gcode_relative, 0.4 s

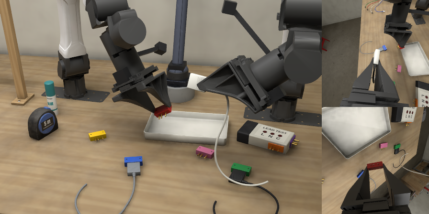R 276 27 111, 17 48 -86, 8 86 50, 39. L 389 146 227, 10 -78 -61, -94 13 -33, 10. Camera 1087 266 554, -85 -25 -47, -27 96 -2

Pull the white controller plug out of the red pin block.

T1 G91 G1 X6.5 Y13.9 Z-19.5 A-11.2 B-6.3 C-8.4 S34.1
T2 G91 G1 X0.0 Y0.0 Z0.0 A0.0 B0.0 C0.0 S5.4
